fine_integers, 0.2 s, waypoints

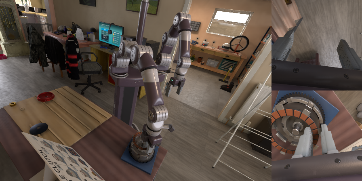R 566 -218 119, 2 1 -100, 100 -9 2, 21. L 334 109 238, 0 0 -100, 0 100 0, 94. Base. Camera 841 -518 665, -73 46 -51, 45 88 15
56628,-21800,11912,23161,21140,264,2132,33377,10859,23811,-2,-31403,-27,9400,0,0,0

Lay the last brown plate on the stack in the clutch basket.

57258,-21449,9312,23144,21114,359,3,33309,10818,23835,-1,-31408,-18,9400,-29,-23,-1
